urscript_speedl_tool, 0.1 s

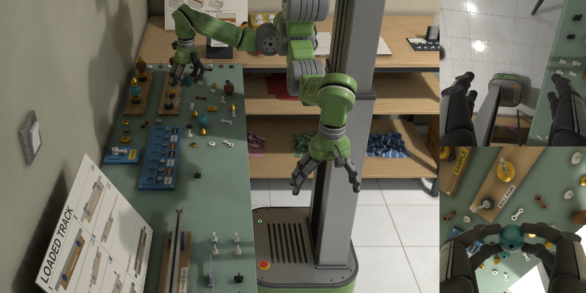R -122 906 1778, 1 100 0, 79 0 61, 27, tips 18 -24 130, 18 19 130, -18 21 130, -18 -22 131. L 252 807 1037, 0 100 0, -100 0 -7, 126, tips 18 74 147, 18 -74 147, -18 -74 147, -18 74 147. Base. Camera 1016, 0 56 83, 100 1 0

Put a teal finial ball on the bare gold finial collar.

speedl(in_tool([0.210, -0.021, -0.050, 0.00, 0.00, 0.00]), a=5) # right
rq_move(230) # right
set_thumb([0.000, 0.000, 0.000]) # right
set_index([0.000, 0.000, 0.000]) # right
set_middle([0.000, 0.000, 0.000]) # right
set_ring([0.000, 0.000, 0.000]) # right
speedl(in_tool([0.000, 0.000, 0.000, 0.00, 0.00, 0.00]), a=5) # left
rq_move(0) # left
set_thumb([0.000, 0.000, 0.000]) # left
set_index([0.000, 0.000, 0.000]) # left
set_middle([0.000, 0.000, 0.000]) # left
set_ring([0.000, 0.000, 0.000]) # left
set_base([0.000, 0.000, 0.00])
